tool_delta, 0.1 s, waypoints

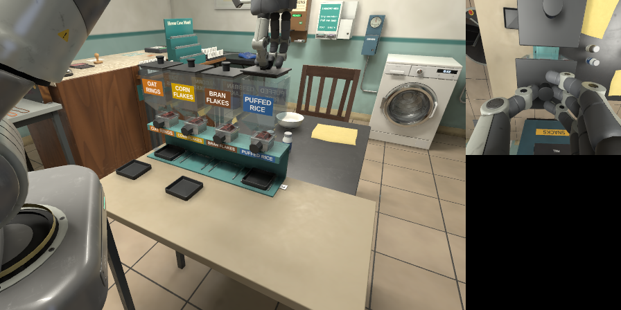R 92 115 741, 0 100 0, 49 0 87, 18, tips 0 -19 176, 30 12 176, 0 23 179, -30 12 176. Base. Camera 512, 0 48 88, 100 0 0

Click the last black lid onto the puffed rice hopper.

R499504501499500500486t500502499i500503501m500490497r500501500 B501500500
